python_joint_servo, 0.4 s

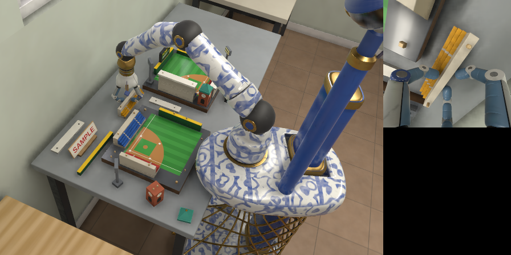R joints 35 56 1 77 -2 47 -12, 518 -322 853, -1 0 -100, 92 -38 -1, 34, tips 0 -25 132, 22 12 132, -22 13 133. Torso joints 579. Base. Camera 358 778 1934, -8 -66 -74, -99 -1 12
arm.servo_j([0.618, 0.977, 0.013, 1.343, -0.027, 0.828, -0.201])
arm.gripper.move(0.034)
arm.move_thumb(0.000, -0.025, 0.132)
arm.move_index(0.022, 0.012, 0.132)
arm.move_middle(-0.022, 0.013, 0.133)
torso.move(0.579)
base.move(0.000, 0.000, 0.000)

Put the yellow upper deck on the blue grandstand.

arm.servo_j([0.618, 0.976, 0.013, 1.345, -0.027, 0.826, -0.201])
arm.gripper.move(0.013)
arm.move_thumb(0.000, -0.014, 0.132)
arm.move_index(0.012, 0.007, 0.132)
arm.move_middle(-0.012, 0.007, 0.133)
